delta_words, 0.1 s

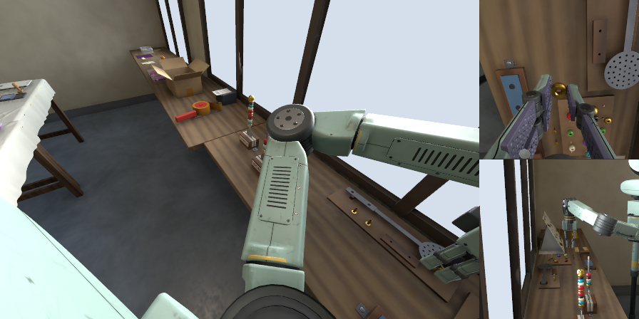R 407 392 114, 1 100 -1, 91 -1 41, 19. Base. Camera 1337, 0 68 73, 100 0 0

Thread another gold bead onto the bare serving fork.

R left 38 up 17 away 53 tipleft 1 close 10 B500500500
